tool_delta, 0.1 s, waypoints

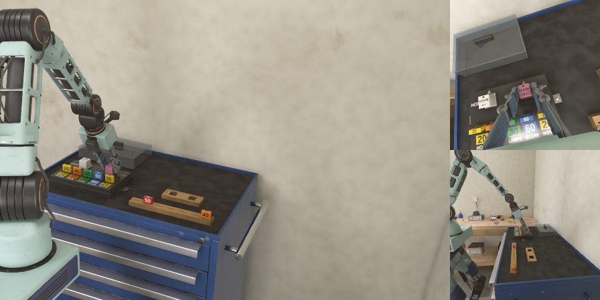R -327 680 1414, 14 88 45, 95 1 -32, 33. Base. Camera 1700, 3 39 92, 100 -9 0

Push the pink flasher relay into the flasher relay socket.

R502499498500499500510 B500500500
